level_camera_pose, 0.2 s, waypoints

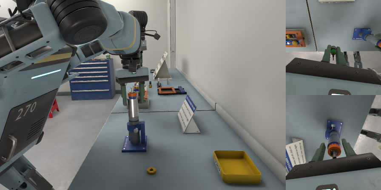R -44 209 740, 0 100 -1, -94 0 -33, 54. L -21 111 962, -1 100 0, -28 0 -96, 16. Base. Camera 386, -1 25 97, 100 4 0
R489552435500600499406500467054 L495528491499600500472500404016 B500500500

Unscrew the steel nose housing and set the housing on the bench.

R489553435 L495528491499600500472500404000
